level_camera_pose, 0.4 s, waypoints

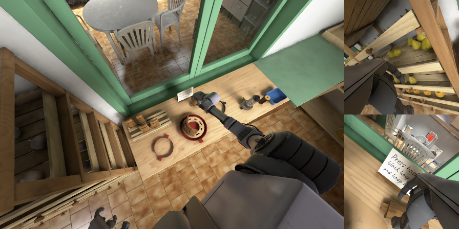R 194 867 465, -3 100 0, -51 -1 86, 25, tips 15 19 124, 23 74 125, 5 44 74, -11 40 66, -27 38 59. L -308 692 -236, -16 98 7, 90 17 -39, 34, tips 15 -13 124, 23 -80 125, 5 -43 74, -11 -40 66, -27 -38 60. Base. Head -41 68. Camera 917, 0 93 37, 100 0 0
R549717366497600500449499586025t500500500i500500500m500500500r500500500l500500500 L423673191484598507590517461034t500500500i500500500m500500500r500500500l500500500 B500500500 E500500

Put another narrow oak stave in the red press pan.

R558710376481597484445503583041t500490500i501511500l500501500 Lm500500499
